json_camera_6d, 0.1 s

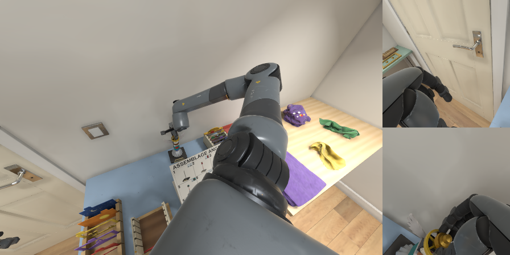R -99 50 777, 2 72 70, -37 -64 67, 20, tips 16 28 123, 25 65 125, 6 64 124, -13 40 64. L -527 314 354, 6 49 87, 100 2 -7, 26, tips 17 -17 123, 26 -75 125, 6 -43 75, -13 -40 66. Base. Head -55 45. Camera 803, 0 -71 -70
{"right": {"position": [-0.099, 0.050, 0.777], "rotation": [-0.927, 0.271, -0.257, -0.374, -0.644, 0.668], "gripper": 0.020, "thumb": [0.016, 0.028, 0.123], "index": [0.025, 0.065, 0.125], "middle": [0.006, 0.064, 0.124], "ring": [-0.013, 0.040, 0.064]}, "left": {"position": [-0.527, 0.314, 0.354], "rotation": [0.051, -0.872, 0.486, 0.997, 0.017, -0.074], "gripper": 0.026, "thumb": [0.017, -0.017, 0.123], "index": [0.026, -0.075, 0.125], "middle": [0.006, -0.043, 0.075], "ring": [-0.013, -0.040, 0.066]}, "base": [0.000, 0.000, 0.000], "head": [-0.961, 0.779]}

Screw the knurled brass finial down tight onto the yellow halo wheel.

{"right": {"position": [-0.099, 0.049, 0.777], "rotation": [-0.999, -0.015, 0.035, 0.036, -0.700, 0.713], "gripper": 0.005, "thumb": [0.018, 0.042, 0.119], "index": [0.024, 0.055, 0.122], "middle": [0.006, 0.058, 0.121], "ring": [-0.013, 0.040, 0.061]}, "left": {"position": [-0.527, 0.314, 0.354], "rotation": [0.052, -0.873, 0.485, 0.997, 0.018, -0.074], "gripper": 0.026, "thumb": [0.016, -0.017, 0.123], "index": [0.026, -0.075, 0.125], "middle": [0.006, -0.044, 0.074], "ring": [-0.013, -0.041, 0.066]}, "base": [0.000, 0.000, 0.000], "head": [-0.960, 0.779]}
